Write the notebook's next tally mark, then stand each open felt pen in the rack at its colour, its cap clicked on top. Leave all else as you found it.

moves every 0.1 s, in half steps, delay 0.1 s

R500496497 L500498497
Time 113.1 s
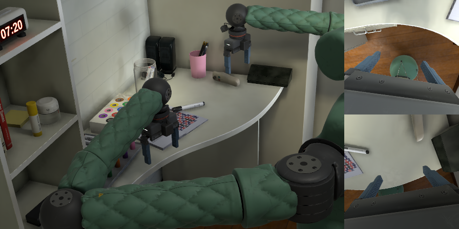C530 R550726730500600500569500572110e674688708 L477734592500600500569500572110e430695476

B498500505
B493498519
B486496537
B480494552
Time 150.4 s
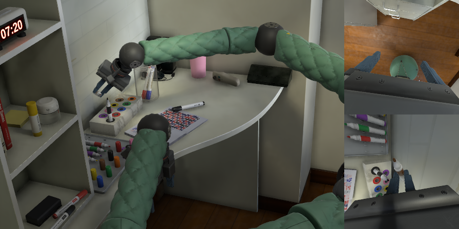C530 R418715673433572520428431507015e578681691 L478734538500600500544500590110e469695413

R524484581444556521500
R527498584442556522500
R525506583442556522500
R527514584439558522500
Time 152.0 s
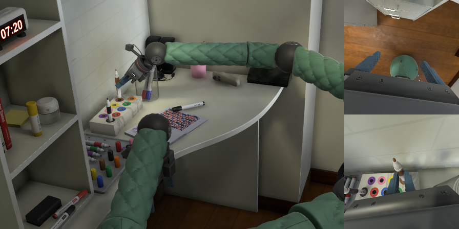C530 R431731717425564516521500598015e599704701 L478734538500600500544500590110e469695413

hold
hold
R502496496
R501496494
R499496496
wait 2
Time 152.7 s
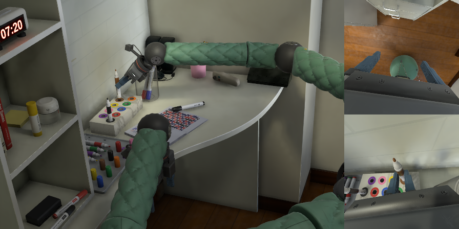C530 R430731716425564516521500598015e598704701 L478734538500600500544500590110e469695413

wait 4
R503498498
R503500498499500498500
R502504499
R500506497499502498500
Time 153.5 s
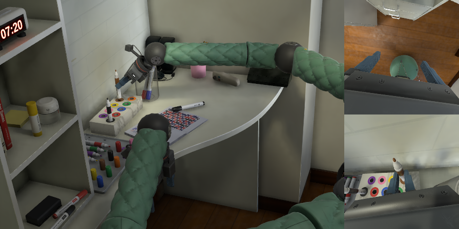C530 R430732716425565516521500598015e598704701 L478734538500600500544500590110e469695413

R500510497
R503508498
R502510499
R502508499
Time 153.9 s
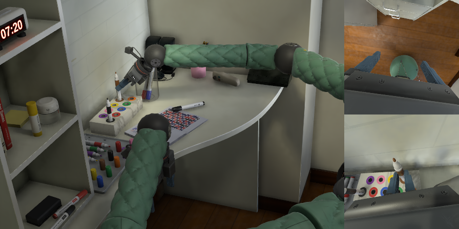C530 R430734716426565517522501597015e598705700 L478734538500600500544500590110e469695413

R502508499
R503508498
R503510498
R502510499
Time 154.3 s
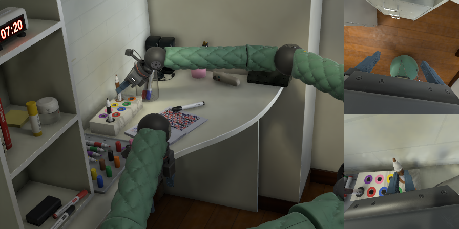C530 R430736716426565517522501598015e598706700 L478734538500600500544500590110e469695413

R502510499
R500508497
R500506497
R502506499
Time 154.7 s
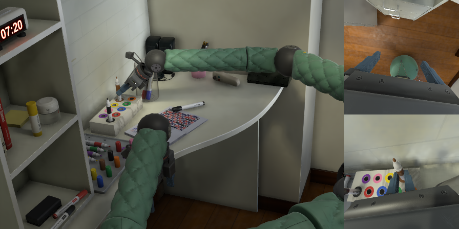C530 R430739716426565516522501598015e598707700 L478734538500600500544500590110e469695413

R502506499
hold
hold
hold
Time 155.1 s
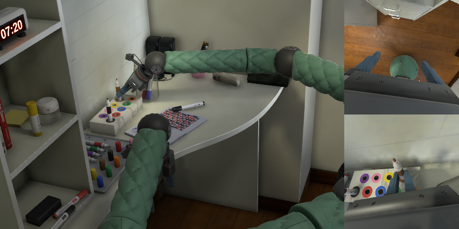C530 R430741716426565516522501598015e598708700 L478734538500600500544500590110e469695413

R503496498500500500510
R503496498500500500506
hold
hold
hold
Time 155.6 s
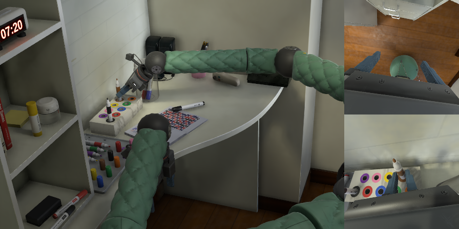C530 R430741716426565516522501598021e598708700 L478734538500600500544500590110e469695413

hold
R503494498
R509488496
R520478493503498500500
R535466484509492499500
R547460473518484494500e531480512
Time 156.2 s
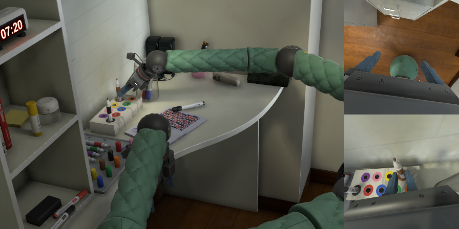C530 R432739716426565517522500598021e600708701 L478734538500600500544500590110e469695413

R550464456532472489500e531476512
R541476438547460486500e516472508
R529484420556452482500
R515488412559448479500
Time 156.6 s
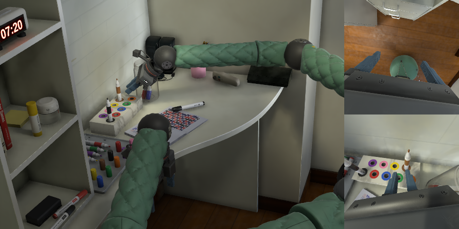C530 R441733707427566517503478598021e608702704 L478734538500600500544500590110e469695413

R502492407559446479500
R493496409558446481500
R488496408558446481500e445472483
R483496411556446479500e443468482
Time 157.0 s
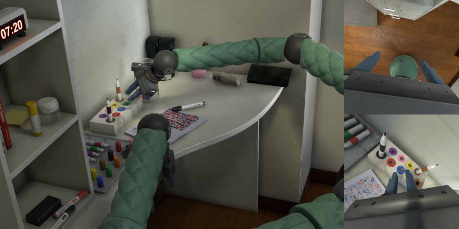C530 R442732689430569518464443574021e606697704 L478734538500600500544500590110e469695413

R480500411556446479500e436468477 Le497502507
R476504409556444479500
R472502414556446479500
R471504415554446478500
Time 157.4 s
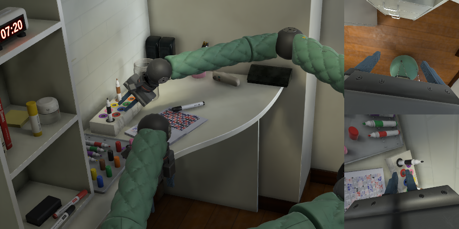C530 R438733671432571520434430527021e596689700 L478734538500600500544500590110e469695413

R469506416554444478500e425466461
R466508416554442478500e421464456
R462510417555442477500e416466449
R461514422552442477500e417472447
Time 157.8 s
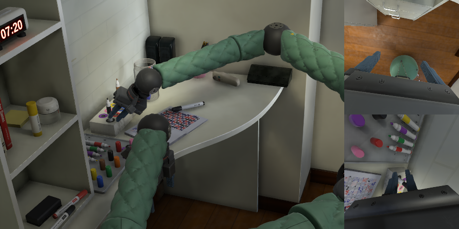C530 R431735654435573521424441472021e582681693 L478734538500600500544500590110e469695413

R456520426552442477500e419474443
R453524432551442478500e414476436
R452532444548444478500
R455534461544448478500
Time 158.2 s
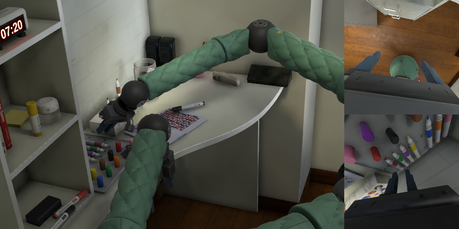C530 R422739639438575523438472426021e567674683 L478734538500600500544500590110e469695413

R466530477533460484500
R481520491520476490500
R493506497509488496500
R500498500
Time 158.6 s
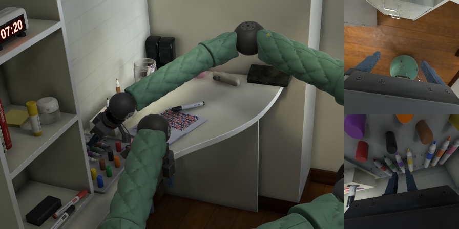C530 R414746633441577524461499408021e558672674 L478734538500600500544500590110e469695414

hold
hold
hold
hold
